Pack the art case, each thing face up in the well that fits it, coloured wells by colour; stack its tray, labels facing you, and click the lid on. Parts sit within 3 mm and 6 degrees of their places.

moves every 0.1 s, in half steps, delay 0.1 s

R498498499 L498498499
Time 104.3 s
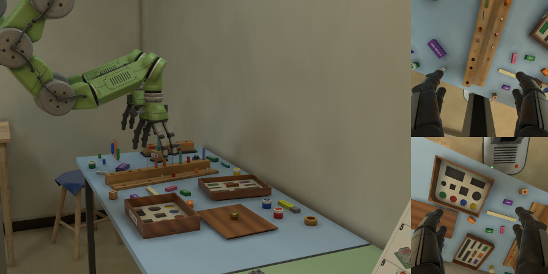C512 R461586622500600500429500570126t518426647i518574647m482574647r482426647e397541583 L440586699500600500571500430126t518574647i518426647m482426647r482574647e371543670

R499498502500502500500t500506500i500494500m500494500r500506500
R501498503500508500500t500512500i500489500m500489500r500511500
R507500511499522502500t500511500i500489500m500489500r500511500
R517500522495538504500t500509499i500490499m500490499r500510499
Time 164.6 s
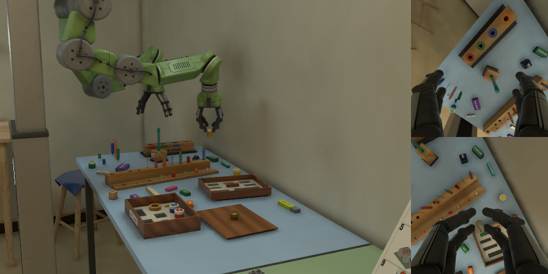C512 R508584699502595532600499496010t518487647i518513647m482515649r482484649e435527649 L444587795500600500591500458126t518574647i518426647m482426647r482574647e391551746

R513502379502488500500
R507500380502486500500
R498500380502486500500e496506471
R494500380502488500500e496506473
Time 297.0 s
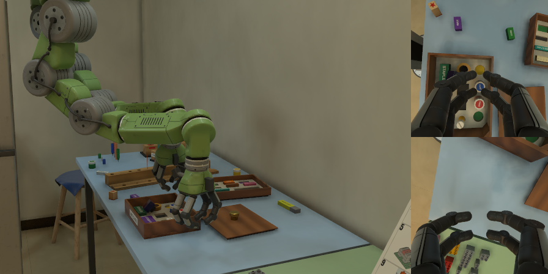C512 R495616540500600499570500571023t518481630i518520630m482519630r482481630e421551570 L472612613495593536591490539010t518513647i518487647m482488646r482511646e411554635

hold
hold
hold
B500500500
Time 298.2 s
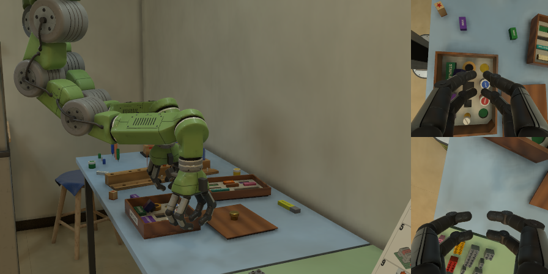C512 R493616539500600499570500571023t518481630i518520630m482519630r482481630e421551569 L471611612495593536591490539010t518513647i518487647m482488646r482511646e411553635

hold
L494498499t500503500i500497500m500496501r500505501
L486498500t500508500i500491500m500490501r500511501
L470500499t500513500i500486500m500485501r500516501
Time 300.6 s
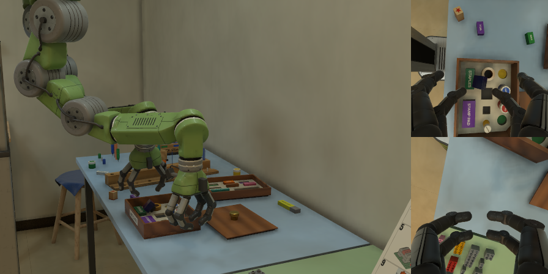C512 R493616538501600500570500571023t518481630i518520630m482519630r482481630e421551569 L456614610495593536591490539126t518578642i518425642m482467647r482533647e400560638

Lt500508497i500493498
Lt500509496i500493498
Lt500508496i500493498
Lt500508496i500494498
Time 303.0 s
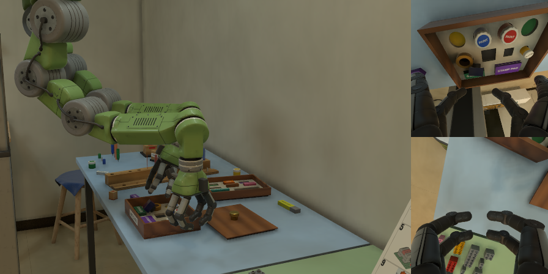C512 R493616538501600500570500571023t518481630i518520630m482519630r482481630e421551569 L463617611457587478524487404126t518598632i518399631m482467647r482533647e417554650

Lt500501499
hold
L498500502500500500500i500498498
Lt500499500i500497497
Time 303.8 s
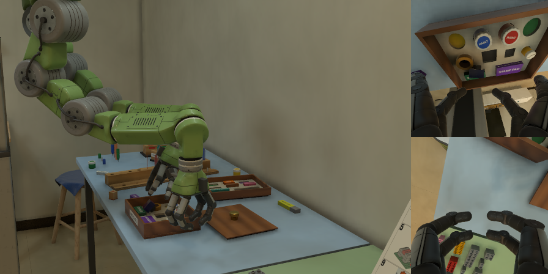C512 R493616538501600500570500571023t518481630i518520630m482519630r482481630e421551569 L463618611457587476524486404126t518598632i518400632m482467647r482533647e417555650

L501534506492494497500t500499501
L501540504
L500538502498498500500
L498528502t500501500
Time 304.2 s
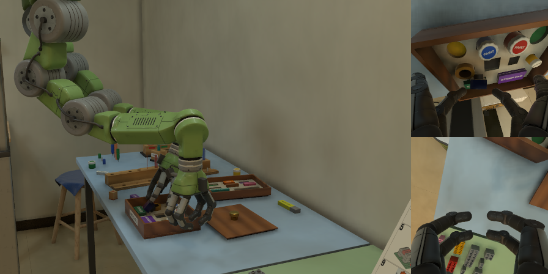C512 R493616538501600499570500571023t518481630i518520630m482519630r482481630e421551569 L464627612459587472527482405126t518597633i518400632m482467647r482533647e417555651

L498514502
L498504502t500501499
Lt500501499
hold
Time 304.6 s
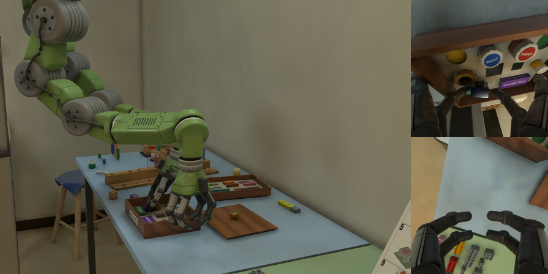C512 R493616538501600500570500571023t518481630i518520630m482519630r482481630e421551569 L464629612459587472527482405126t518598632i518400632m482467647r482533647e418556651

hold
Lt500493505m500510501r500490501
Lt500499500m500509501r500491501
Lt500501499m500509501r500490501
Lm500511500r500489500
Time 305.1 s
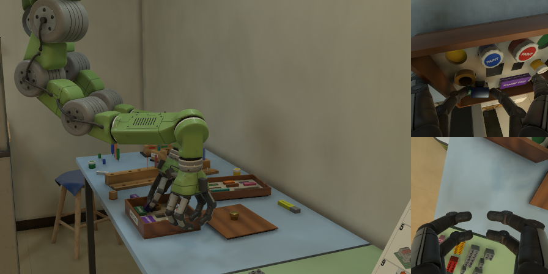C512 R493616538501600500570500571023t518481630i518520630m482519630r482481630e421551569 L464629612459587472527482405126t518596634i518400632m482474648r482526648e417556651

Lt500501500m500511499r500488499
Lm500512498r500487498
Lt500501499m500513497
hold
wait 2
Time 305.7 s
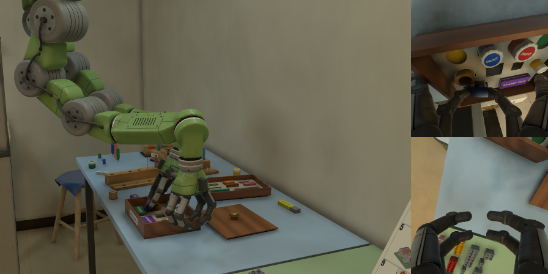C512 R493616538501600500570500571023t518481630i518520630m482519630r482481630e421551569 L464629612459587472527482405126t518599631i518400632m482478649r482523650e418555651

L498492500t500500501
L498482502500500498500
L498462502501498496500
L495446507503496494500
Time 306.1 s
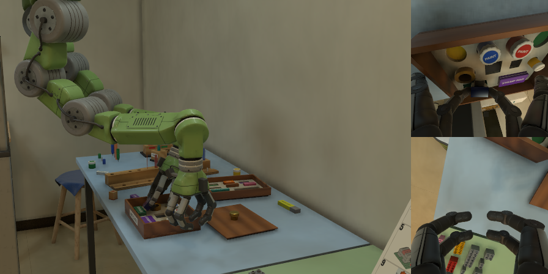C512 R493616538501600500570500571023t518481630i518520630m482519630r482481630e421551569 L464625612460587472528482406126t518599632i518400632m482477649r482523650e416557652

L493440521507492481500
L486448536514486466500
L481468554522478451500
L477484565530474440500
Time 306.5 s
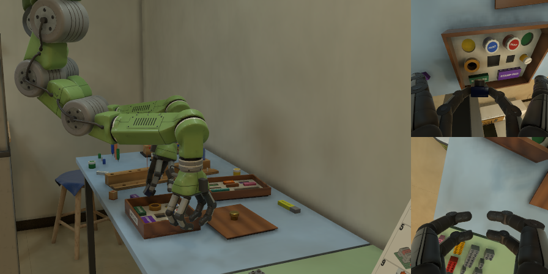C512 R493616538500600500570500571023t518481630i518520630m482519630r482481630e421551569 L463615619485596478534484407126t518599632i518400632m482478649r482523650e399564657

L477496569535472435500
L479500570539470433500
L480502572543468434500
L483502570545470436500
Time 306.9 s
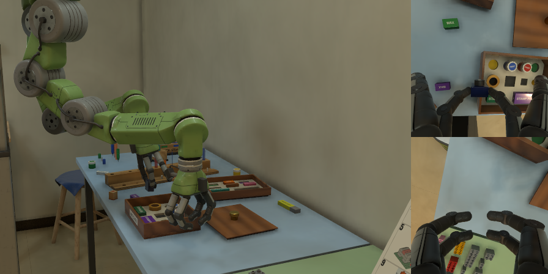C512 R493616538501600500570500571023t518481630i518520630m482519630r482481630e421551569 L459614635534594508547490413126t518599632i518400632m482478649r482523650e371571665

L483504570546470438500
L485506570550470439500
L485518570552472441500
L485530569554472444500
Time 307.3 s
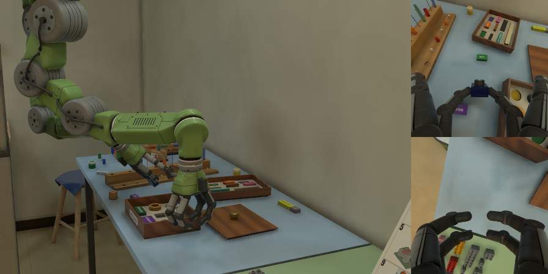C512 R493616538501600500570500571023t518481630i518520630m482519630r482481630e421551569 L457615651563562547563496422126t518599632i518400632m482478649r482523650e361572673

L488546561550474451500
L492554549545478461500
L493544531530486474500
L496524515516494486500
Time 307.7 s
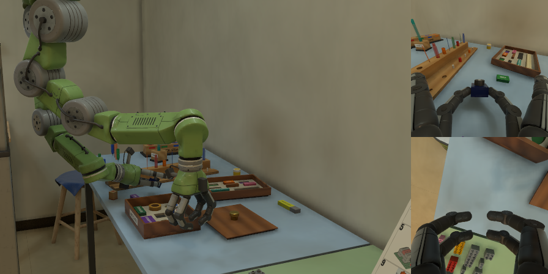C512 R493616538501600499570500571023t518481630i518520630m482519630r482481630e421551569 L456624662566524571574498432126t518599632i518400632m482478649r482523650e367574668

L497510508
L497504506
L495502503500500500500
hold
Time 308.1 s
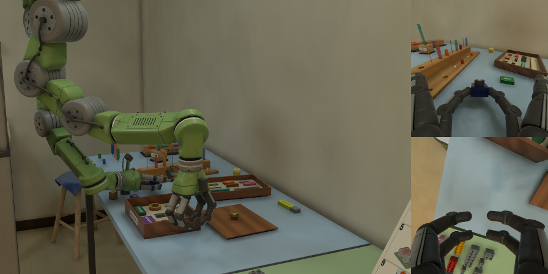C512 R493616538501600500570500571023t518481630i518520630m482519630r482481630e421551569 L455625663566521572574499433126t518599632i518400632m482478649r482523650e368574666

hold
L500498500
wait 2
L498500502
L498504502
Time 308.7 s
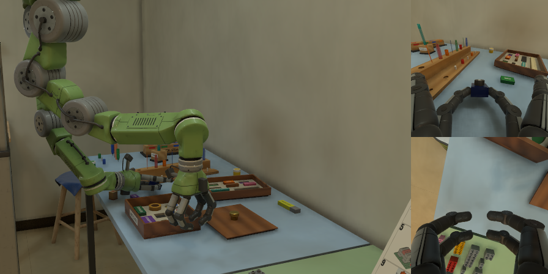C512 R493616538501600500570500571023t518481630i518520630m482519630r482481630e421551569 L455625663566521572574499433126t518599632i518400631m482478649r482523650e368574666

L498508502
L498510500
L498510500
L498510502
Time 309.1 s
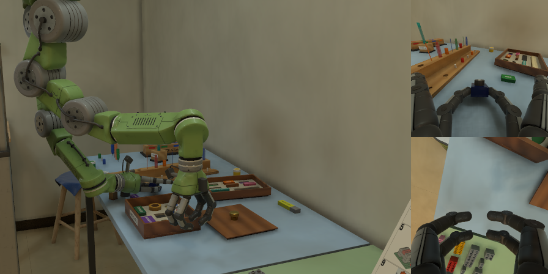C512 R493616538501600500570500571023t518481630i518520630m482519630r482481630e421551569 L455628663566521572574499433126t518599632i518400631m482478649r482523650e369574665

L498510502
L498510500
L498508500
hold
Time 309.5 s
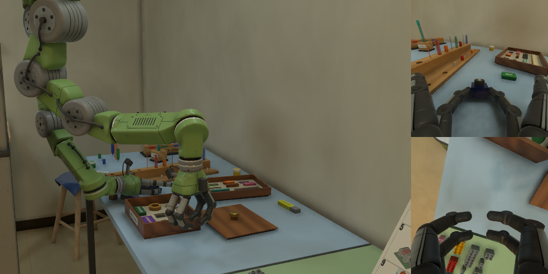C512 R493616538501600500570500571023t518481630i518520630m482519630r482481630e421551569 L455630663566521572574499433126t518599632i518400631m482478649r482523650e370574664

hold
hold
L498502502
L496506499
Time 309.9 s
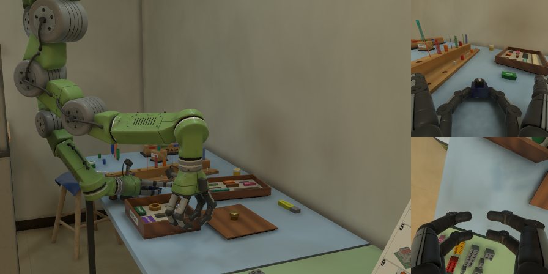C512 R493616538501600500570500571023t518481630i518520630m482519630r482481630e421551569 L455630663566521572574499433126t518599632i518400631m482478649r482523650e370574664

L496508497
L496506497
L496504499
hold
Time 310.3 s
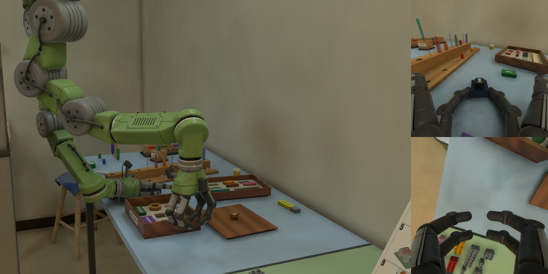C512 R493616538501600500570500571023t518481630i518520630m482519630r482481630e421551569 L455631663566521572574499433126t518599632i518400631m482478649r482523650e370574664

hold
L498500500
hold
Lt500475514i500503502m500488500r500510500
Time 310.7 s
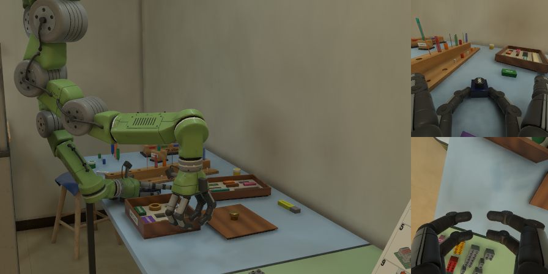C512 R493616538501600500570500571023t518481630i518520630m482519630r482481630e421551569 L455632663566521572574499433126t518598633i518400631m482477649r482523650e371574663

Lt500482511i500510508r500512500
Lt500480511i500507506m500488500r500512500
Lt500485506i500512508m500493499r500506499
Lt500486504i500510506m500499498r500501498
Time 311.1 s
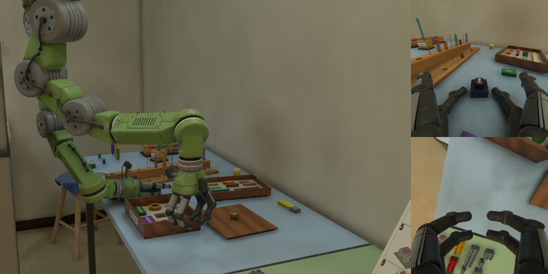C512 R493616538501600500570500571023t518481630i518520630m482519630r482481630e421551569 L455632663566521572574499433126t518574647i518411640m482466649r482534650e371574663

Lt500490502m500501498r500498498
Lt500491501i500501500r500499498
Lt500490501i500496498m500501499
Lt500490500r500500499
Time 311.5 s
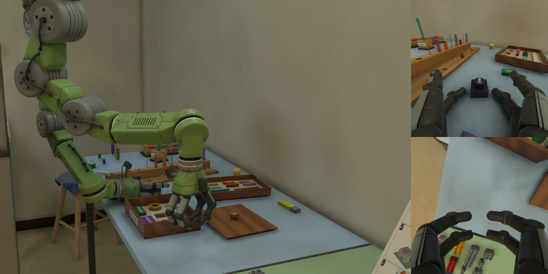C512 R493616538501600500570500571023t518481630i518520630m482519630r482481630e421551569 L455632663566521572574499433122t518560649i518422646m482467647r482533647e371574663

Lt500490500
Lt500490499i500499500
Lt500489498
Lt500491498i500502501
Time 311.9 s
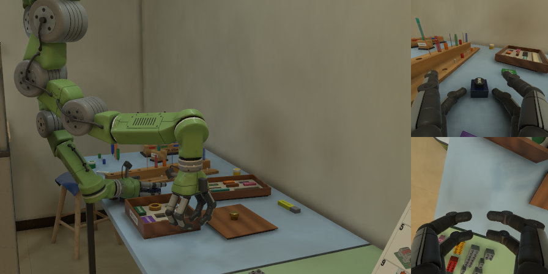C512 R493616538501600500570500571023t518481630i518520630m482519630r482481630e421551569 L455632663566521572574499433112t518546648i518418645m482467647r482532647e371574663

L498498502498498502500t500501498i500513502m500499500r500501500
L499498504493498505500t500498499i500518502
L503494507481498515500t500494500i500516501
L506490511467498529500t500491500i500510499
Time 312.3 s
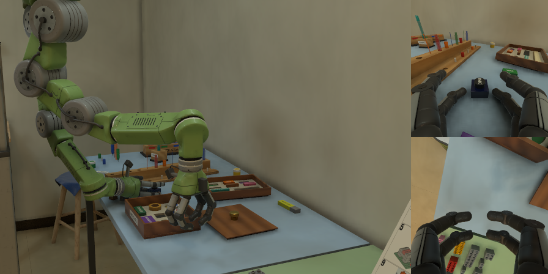C512 R493616538501600500570500571023t518481630i518520630m482519630r482481630e421551569 L455631663564529572575499434090t518542647i518436647m482467647r482533647e369574666

L508488513455498539500t500496500i500510499
L508488515449498542500t500495500i500511500
L510490516448498544500i500512500
L510496514448498546500i500512500
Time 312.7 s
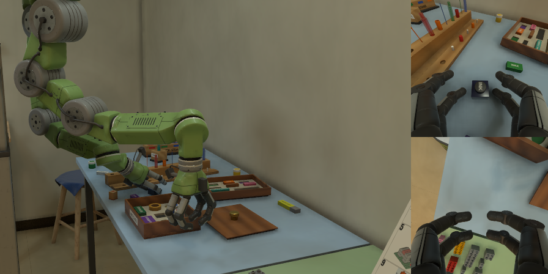C512 R493616538501600500570500571023t518481630i518520630m482519630r482481630e421551569 L457631666547570555577499436070t518534647i518448647m482467647r482533647e362573670

L510500512448498544500i500512500
L510502512451498543500i500512500
L509502509460498534500t500499500i500502500m500501500r500499500
L505502507474500522500t500495499i500503500m500507499r500493499
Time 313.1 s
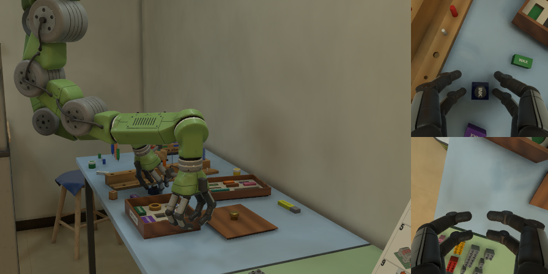C512 R493616538501600500570500571023t518481630i518520630m482519630r482481630e421551569 L459632668521594526578500437056t518533647i518461647m482467647r482533647e370572666

L499500504486500510500t500500499i500506500m500501500r500500499
L498500502495500503500t500501500m500499500r500502500
hold
L498498500
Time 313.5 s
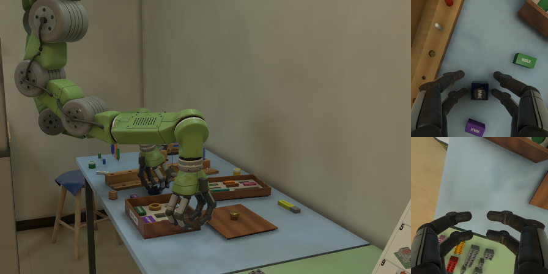C512 R493616538501600500570500571023t518481630i518520630m482519630r482481630e421551569 L459632668516597520578500437051t518533646i518466647m482468646r482533646e372572666

hold
Lt500484501i500510501m500509501r500491501
Li500509501
Lt500483500i500510501m500510501r500490501
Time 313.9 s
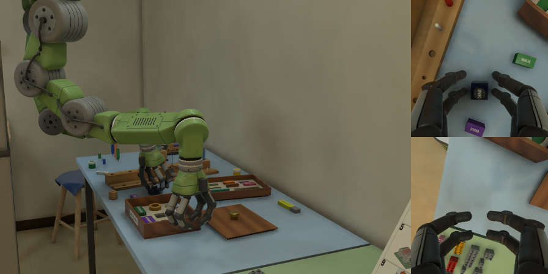C512 R493616538501600500570500571023t518481630i518520630m482519630r482481630e421551569 L459632668516597520578500437029t518519648i518474648m482475647r482526647e372572666

Lt500492499i500511500m500511500r500489500
Li500511499m500510499r500489499
Li500509499m500513498r500487498
hold
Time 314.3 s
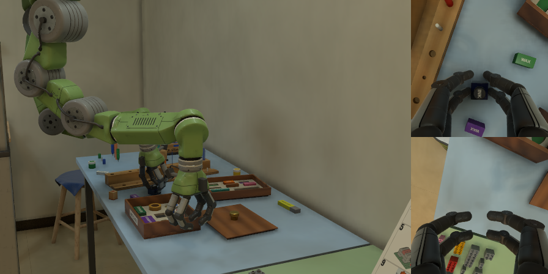C512 R493616538501600500570500571023t518481630i518520630m482519630r482481630e421551569 L459632668516597520578500437012t518513647i518485647m482478649r482523649e372572666

hold
hold
hold
L497496493500496500500
L499486482500490498500
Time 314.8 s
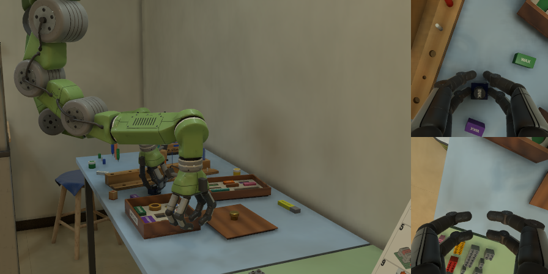C512 R493616538501600500570500571023t518481630i518520630m482519630r482481630e421551569 L459631667516597520578500438011t518513647i518487647m482478649r482523649e372572666

L503466456501478496500
L508448426501464494500
L512440401501450494500e558494469
L512442384503442494500e574488453
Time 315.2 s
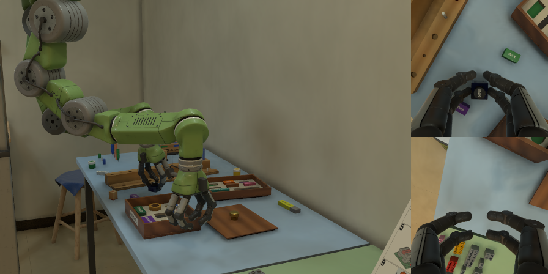C512 R493616538501600499570500571023t518481630i518520630m482519630r482481630e421551569 L461621650513596526593497464010t518513647i518487647m482478649r482523649e379571663

L514458377503438494500e580478440
L514478375503436494500e580470430
L514492377505438495500
L513494379505440495500
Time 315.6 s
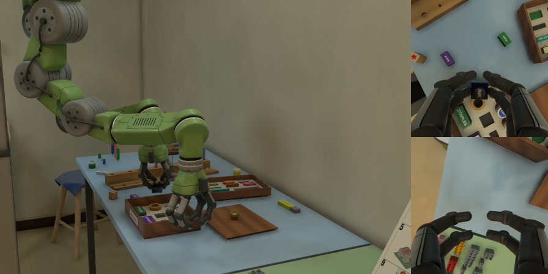C512 R493616538501600499570500571023t518481630i518520630m482519630r482481630e421552569 L464617623503594534599493510010t518513647i518487647m482478649r482523649e396565648

L511496392503446494500
L508498414503454496500
L504498448500470498500
L500498474498486498500
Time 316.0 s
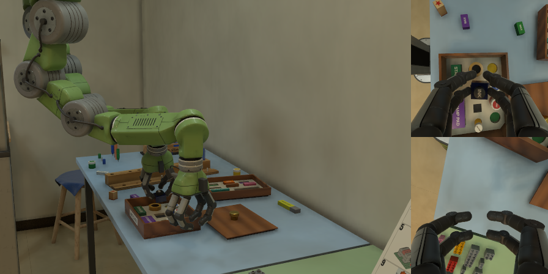C512 R493616538501600500570500571023t518481630i518520630m482519630r482481630e421552569 L466616608495593537593490536010t518513647i518487647m482478649r482523649e408556634

L499498492
L498498500498498500500
hold
hold
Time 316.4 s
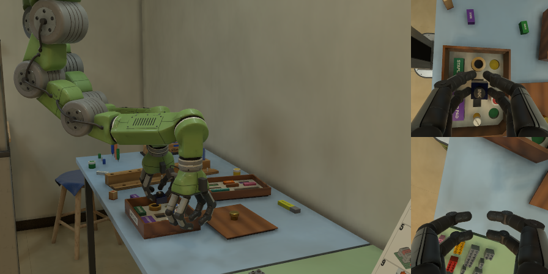C512 R493616538501600499570500571023t518481630i518520630m482519630r482481630e421552569 L466616607495593536592490539010t518513647i518487647m482478649r482523649e409555633

hold
L498502500
L498508500
L498520502500500498500
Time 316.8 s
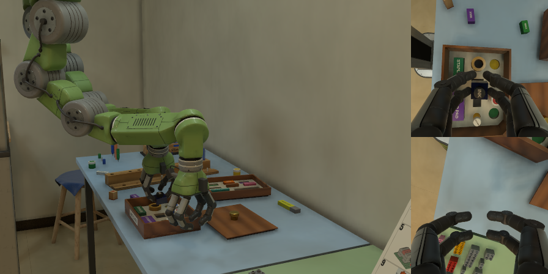C512 R493616538501600500570500571023t518481630i518520630m482519630r482481630e421552569 L466618606495593536592490539010t518513647i518487647m482478649r482523649e409555633

L500532502
L498540502
L500536500
L498528502
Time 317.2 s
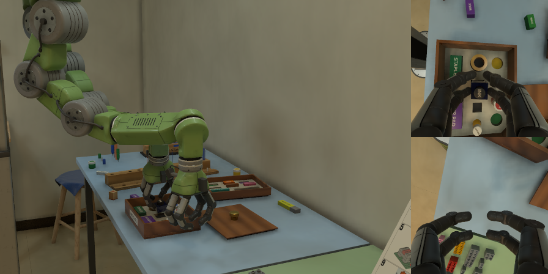C512 R493616538501600499570500571023t518481630i518520630m482519630r482481630e421552569 L466625607495593537592490539010t518513647i518487647m482478649r482523649e410555632

L498514500
L496506499
L496500497
L495498495
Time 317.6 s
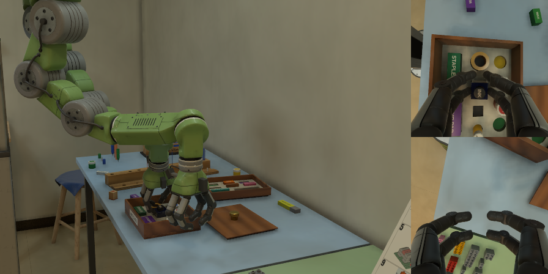C512 R493616538501600500570500571023t518481630i518520630m482519630r482481630e421552569 L466628606495593536592489539010t518513647i518487647m482478649r482523649e410555632

L495498495
L498500500496500499500
L500502502494500501500
L499502504491500503500
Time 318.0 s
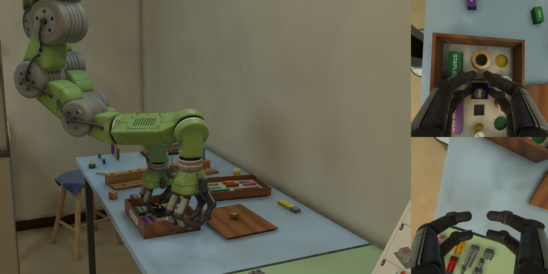C512 R493616538501600500570500571023t518481630i518520630m482519630r482481630e421552569 L466628606495594534592490539010t518513647i518487647m482478649r482523649e410555632

L499500506491500503500
L499500506
L498500502498500502500
hold
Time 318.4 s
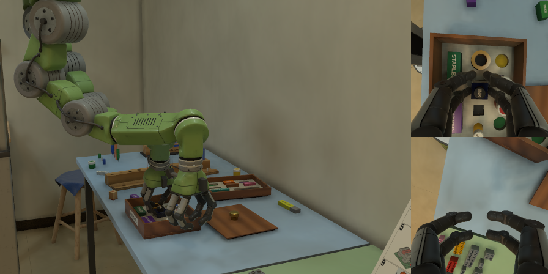C512 R493616538501600500570500571023t518481630i518520630m482519630r482481630e421552569 L466628606493595530592494539010t518513647i518487647m482478649r482523649e410556634

L498498502
Li500499500m500498500r500502500
Lm500496500r500504500
Lm500495500r500505500
